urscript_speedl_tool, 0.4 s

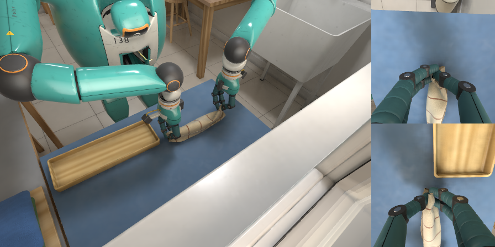R -25 572 410, 0 100 0, -56 0 83, 0, tips 0 -11 145, 12 1 147, -12 2 146. L 163 571 542, 0 100 0, 57 0 -82, 0, tips 0 7 144, 12 3 145, -12 -5 146. Base. Camera 615, 4 78 62, 100 -5 0

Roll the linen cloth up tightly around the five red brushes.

speedl(in_tool([-0.001, -0.006, 0.046, 0.00, 0.00, 0.00]), a=5) # right
rq_move(255) # right
set_thumb([0.000, 0.000, 0.000]) # right
set_index([0.000, 0.000, 0.000]) # right
set_middle([0.000, 0.000, 0.000]) # right
speedl(in_tool([0.001, 0.006, 0.046, 0.00, 0.00, 0.00]), a=5) # left
rq_move(255) # left
set_thumb([0.000, 0.000, 0.000]) # left
set_index([0.000, 0.000, 0.000]) # left
set_middle([0.000, 0.000, 0.000]) # left
set_base([0.000, 0.000, 0.000])
